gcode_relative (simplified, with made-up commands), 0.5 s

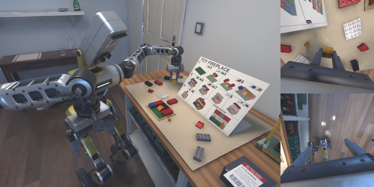R 403 -232 200, 0 0 -100, 0 -100 0, 110. L 231 504 96, 0 0 -100, -72 -69 0, 31. Base. Camera 741 -378 588, -59 62 -52, 72 69 1

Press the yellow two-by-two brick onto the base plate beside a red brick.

T1 G91 G1 X0.2 Y-0.4 Z46.5
T2 G91 G1 X0.2 Y-0.2 Z46.3 A0.0 B0.0 C0.0 S17.9
